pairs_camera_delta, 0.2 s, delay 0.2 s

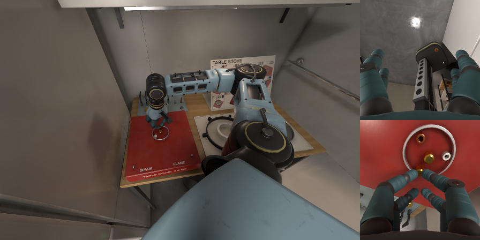R -108 14 589, -13 56 82, -74 50 -46, 5, tips 18 -11 132, 19 10 131, -19 9 131, -19 -10 131. L -376 445 -52, -1 73 68, -28 -65 70, 112, tips 19 66 131, 19 -66 131, -19 -66 131, -19 66 131. Base. Head -50 47. Camera 1396, 0 -68 -74

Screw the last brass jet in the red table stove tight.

R: position x=+17 y=+0 z=+5 rotation rx=+0.4 ry=+43.8 rz=+47.9 grip=-2 thumb thumb_x=+1 thumb_y=+2 thumb_z=-1 index index_x=+0 index_y=+0 index_z=+0 middle middle_x=+0 middle_y=+0 middle_z=+0 ring ring_x=+0 ring_y=+0 ring_z=+0 | L: position x=+0 y=-1 z=+0 | base forward=+0 left=+0 turn_left=+0.0
